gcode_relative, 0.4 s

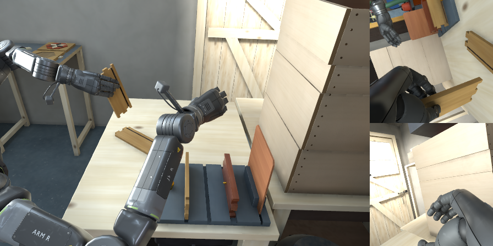R 634 -324 283, 61 65 -45, 78 -41 47, 44, tips 15 18 124, 21 76 125, 4 76 125, -12 77 122, -27 79 109. L 514 52 210, 88 13 -45, -15 99 0, 4, tips 16 -39 124, 22 -59 123, 3 -56 119, -13 -81 122, -27 -83 109. Base. Camera 96 -798 642, 59 61 -53, 73 -68 4

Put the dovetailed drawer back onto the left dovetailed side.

T1 G91 G1 X-0.4 Y-0.5 Z0.0 A0.0 B0.0 C0.0 S43.7
T2 G91 G1 X-5.7 Y4.0 Z-30.0 A4.2 B1.3 C0.0 S0.0
